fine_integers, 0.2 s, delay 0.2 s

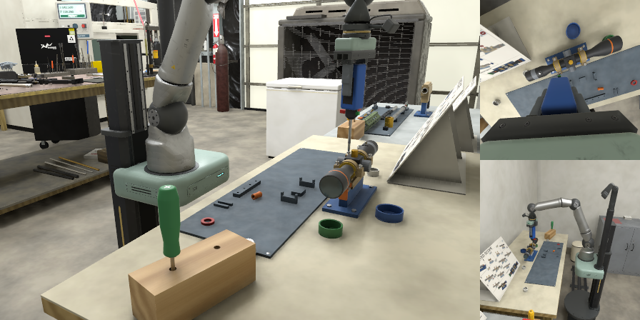R 548 96 262, 0 0 -100, -28 -96 0, 42. Base. Camera 785 -859 378, -48 82 -30, 87 50 -2
54836,9593,26167,-31097,4379,-14,4187,0,0,0

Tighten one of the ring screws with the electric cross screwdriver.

54833,9586,26421,-31090,4378,-16,149,2,-2,-1
